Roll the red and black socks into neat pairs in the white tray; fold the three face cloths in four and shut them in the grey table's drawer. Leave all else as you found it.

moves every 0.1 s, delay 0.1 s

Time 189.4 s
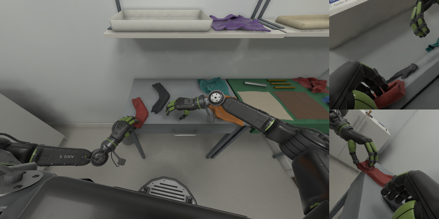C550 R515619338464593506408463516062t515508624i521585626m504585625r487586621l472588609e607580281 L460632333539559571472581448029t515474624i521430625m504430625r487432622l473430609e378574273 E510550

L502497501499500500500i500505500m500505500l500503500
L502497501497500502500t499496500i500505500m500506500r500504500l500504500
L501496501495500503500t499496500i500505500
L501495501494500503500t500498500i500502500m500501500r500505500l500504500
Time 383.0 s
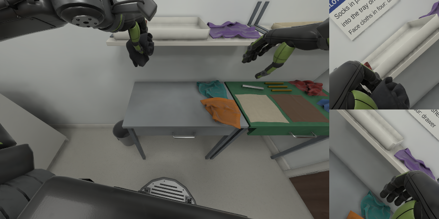C550 R570543331493597525475474593051t515514624i521579625m504580625r488581621l472583610e630538252 L483535352510590543479544413020t516473624i521439626m504438625r488444622l472410609e397515295 E510550

R499478499e500479500 L500478499e501479500
R500479499e500481500 L500480498e500481501
R500479498e500481500 L499480498e500480501
R499478498e500479499 L499479499e500478500
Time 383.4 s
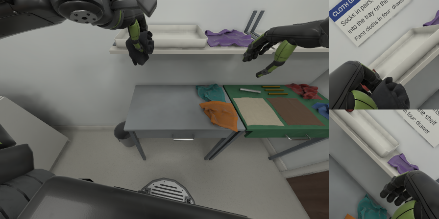C550 R570543331494597525475474593051t515514624i521579625m504580625r488581621l472583610e630539252 L483535351510590542479544413020t516473624i521439626m504438625r488444622l472410609e397515295 E510550

R499479499e500479499 L499479499e500478500
R499478499e500479500 L499478499e501479501
R499479499e500479499 L499478499e500479501
R499484499e501481498 L500484499e500480501
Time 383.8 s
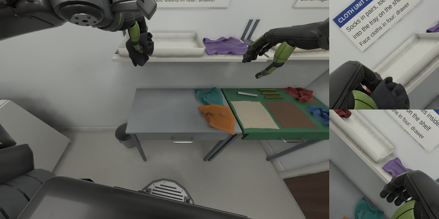C550 R570544331494597525475474593051t515514624i521579625m504580625r488581621l472583610e630539252 L483535351510590542479544413020t516473624i521439626m504438625r488444622l472410609e397515294 E510550

R500492499e501491499 L500492498
Re500497500
hold
L499498499
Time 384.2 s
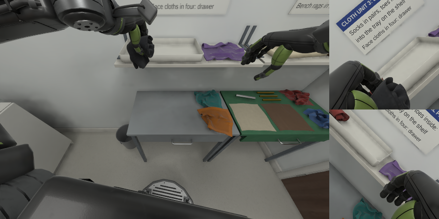C550 R570546331494597525475474593051t515514624i521579625m504580625r488581621l472583610e630540251 L483537351510590542479544412020t516473624i521439626m504438625r488444622l472410609e397517294 E510550

hold
hold
B501499501
B505493505
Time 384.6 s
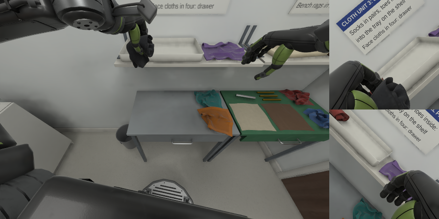C550 R570545331494597525475474593051t515514624i521579625m504580625r488581621l472583610e631540251 L483537351510590542479544413020t516473624i521439626m504438625r488444622l472410609e397516295 E510550

B513482512
B521469520
B528460526
B533454530
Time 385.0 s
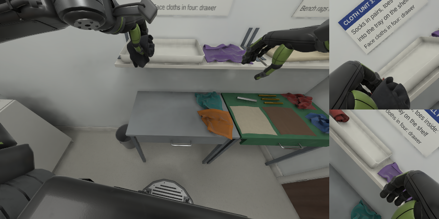C549 R571545331494597525475474593051t515514624i521579625m504580625r488581621l472583610e633541252 L484537352511590543479544413020t516473624i521439626m504438625r488444622l472410609e400516296 E510550

B534452532
B533453531
B530458528
B524467522
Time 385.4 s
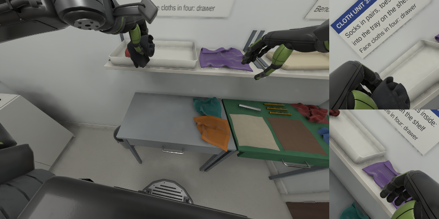C550 R570546331493597525475474593051t515514624i521579625m504580625r488581621l472583610e629540251 L483537351510590542479543412020t516473624i521439626m504438625r488444622l472410609e395516294 E510550

B516478515
B507490507
hold
R495497496 L495498496
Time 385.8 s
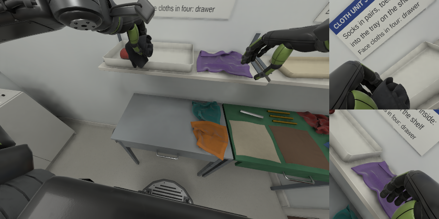C550 R569546330493597525475474593051t515514624i521579625m504580625r487581621l472583610e628540250 L482537351510590542479544412020t516473624i521439626m504438625r488444622l472410609e394517292 E510550

hold
hold
hold
hold
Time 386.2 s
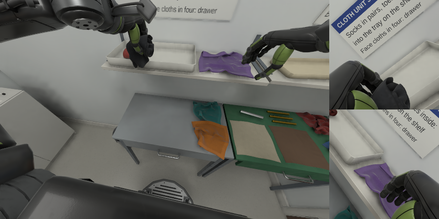C550 R571545331494597525475474593051t515514624i521579625m504580625r488581621l472583610e631540252 L483537351511590543479544413020t516473624i521439626m504438625r488444622l472410609e398516295 E510550

hold
hold
hold
hold
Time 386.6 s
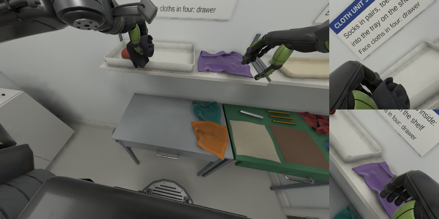C550 R570545330494597525475474593051t515514624i521579625m504580625r487581621l472583610e630540251 L483537351510590542479544413020t516473624i521439626m504438625r488444622l472410609e397516294 E510550

E497496
E487478
E473452
E463433
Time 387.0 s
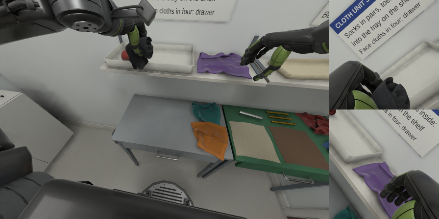C547 R568546332493597525472474593051t515514624i521579625m504580625r487581621l472583610e630541254 L479538350509590543481544412020t516473624i521439626m504438625r488444622l472410609e395517291 E508547

E463434
E475455
hold
hold
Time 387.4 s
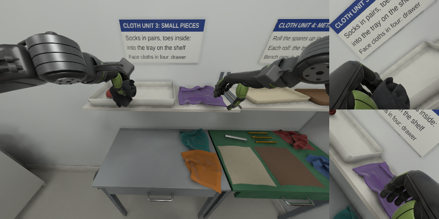C533 R553551337490597524459474588051t515514624i521579625m504580625r487581621l472583610e625547269 L463543343503590544494544410020t516473624i521439626m504438625r488444622l472410609e388523273 E501533

hold
hold
hold
hold
L501499509
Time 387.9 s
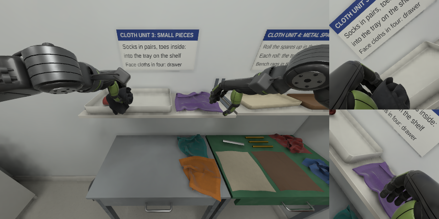C532 R552552338489597523459474587051t515514624i521579625m504580625r487581621l472583610e625547270 L462543343503590544495544410020t516473624i521439626m504438625r488444622l472410609e387523272 E500532

L503499520
L504500525501501500500
L504500525
L503500524
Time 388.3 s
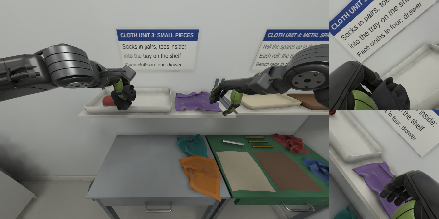C532 R552552338489597523459474587051t515514624i521579625m504580625r487581621l472583610e625547270 L464544354503590544494544410020t516473624i521439626m504438625r488444622l472410609e391524277 E500532

L503500523
L503500523e510499510
L502500524501501500500e510499510
L503499524
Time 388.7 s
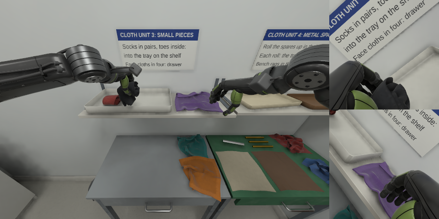C532 R552552338489597524459474587051t515514624i521579625m504580625r487581621l472583610e625547270 L465544364503590544493544411020t516473624i521439626m504438625r488444622l472410609e395523281 E500532

L503500524
L503502524501500500500
L502501523
L501502523
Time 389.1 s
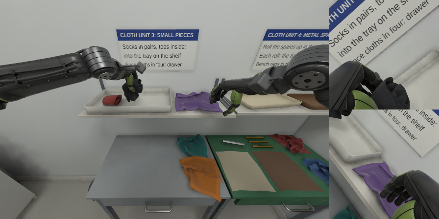C532 R552552338489597523459474587051t515514624i521579625m504580625r487581621l472583610e625547270 L466545375503589545493545411020t516473624i521439626m504438625r488444622l472410609e400525287 E500532

L501503523502500500500
L502507522e512504511
L502509521e512503510
L501511521
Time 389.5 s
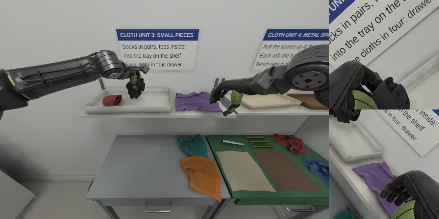C532 R552552338489597523459474587051t515514624i521579625m504580625r487581621l472583610e625547270 L467548385503589546493546411020t516473624i521439626m504438625r488444622l472410609e405526291 E500532

L500512520501500499500
L501515518
L500515516501500500500
L500510509
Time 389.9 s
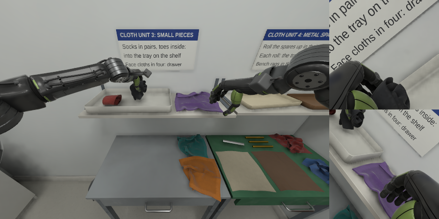C532 R552552338489597523459474587051t515514624i521579625m504580625r488581621l472583610e625547270 L468555394504589546493546412020t516473624i521439626m504438625r488444622l472410609e409530295 E500532

hold
hold
hold
R499499499
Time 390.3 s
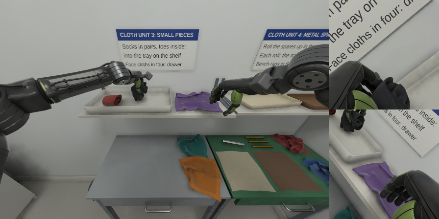C532 R552552337489597524459474587051t515514624i521579625m504580625r487581621l472583610e625547270 L468555394504588547493547412020t516473624i521439626m504438625r488444622l472410609e409531296 E500532

hold
L499501499
L499504499
L499506498
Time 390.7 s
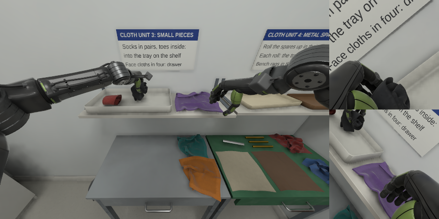C532 R552552338489597523459474587051t515514624i521579625m504580625r488581621l472583610e625547270 L468556394504588547493547412020t516473624i521439626m504438625r488444622l472410609e409531296 E500532

L499506498
L499507498
L499507498
L499507498
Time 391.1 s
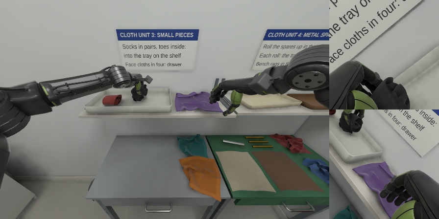C532 R552552338489597523459474587051t515514624i521579625m504580625r488581621l472583610e625547270 L468560394504588547493547412020t516473624i521439626m504438625r488444622l472410609e408533296 E500532

L499506497
L499506496
L498505495
L497505494e498500499
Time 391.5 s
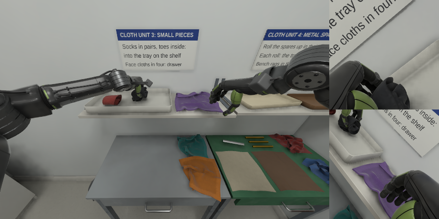C532 R552552338489597523459474587051t515514624i521579625m504580625r487581621l472583610e625547270 L468563393504588547493547412020t516473624i521439626m504438625r488444622l472410609e407535296 E500532

L497505493499500500500e498500499
L498503493e497500498
L498503493
L498503492499500500500
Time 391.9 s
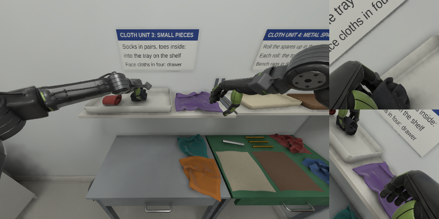C532 R552552338489597524459474587051t515514624i521579625m504580625r487581621l472583610e625547270 L467565391504589546493546412020t516473624i521439626m504438625r488444622l472410609e405534295 E500532

L497503492
L497503492499500500500
L497502492
L498502492499500500500
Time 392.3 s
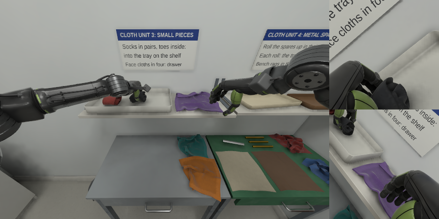C532 R552552338489597523459474587051t515514624i521579625m504580625r487581621l472583610e625547270 L466567387504589544493545411020t516473624i521439626m504438625r488444622l472410609e403535294 E500532

L498502492
L498502492499500500500
L497502492498500500500
L497501493496500500500
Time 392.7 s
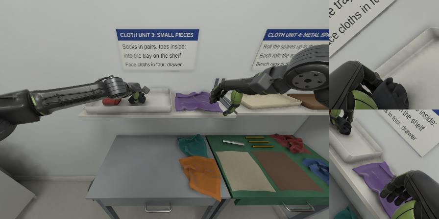C532 R552552338489597523459474587051t515514624i521579625m504580625r487581621l472583610e625547270 L465568385504590543493543410020t516473624i521439626m504438625r488444622l472410609e401535293 E500532

L498500496493500501500
L499499499489500501500
L500499502486500501500
L500498504485500501500
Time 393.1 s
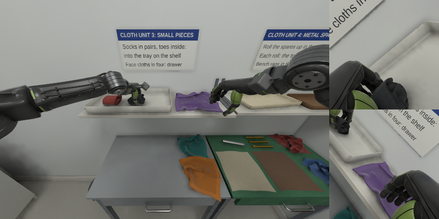C532 R552552338489597524459474587051t515514624i521579625m504580625r488581621l472583610e625547270 L465568384502596529493529405020t516473624i521439626m504438625r488444622l472410609e405533294 E500532

L500497505484500501500e523492511
L500497506484500501500
L500497507485500502500
L500498505488500501500
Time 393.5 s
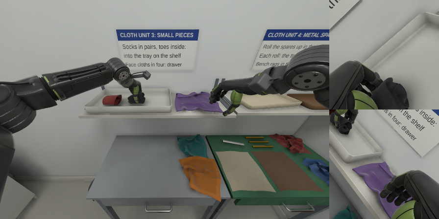C532 R552552338489597524459474587051t515514624i521579625m504580625r487581621l472583610e625547270 L465568386500600505492505400020t516473624i521439626m504438625r488444622l472410609e415531299 E500532

hold
L499499499499500500500
hold
L498499498
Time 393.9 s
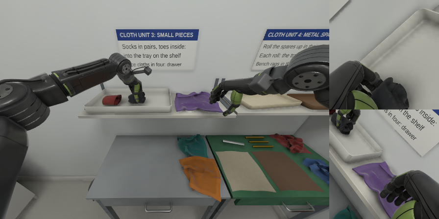C532 R552552338489597523459474587051t515514624i521579625m504580625r487581621l472583610e625547270 L465568387500600500492500400020t516473624i521439626m504438625r488444622l472410609e418531300 E500532

hold
hold
Lt499500500i500499500m500499500r500497500l500504501
Lt499502500i500494500m500494500r500492500l501511501
Lt499504500i500490500m500491500r500489500l502515500
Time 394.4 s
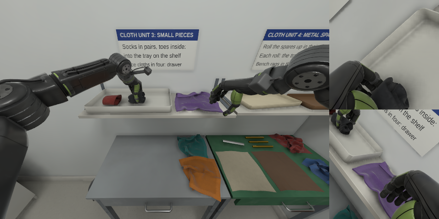C532 R552552338489597523459474587051t515514624i521579625m504580625r488581621l472583610e625547270 L465568387500600500492500400022t515474624i521438626m504437625r488441622l472415610e418531300 E500532

Lr500491500l500511500
L499498499t500505500i500493500m500494500r500490500l499502499
L499498499501500500500t500505500i500495500m500495500r500491500
Li500495500m500495500r500492500l500497500
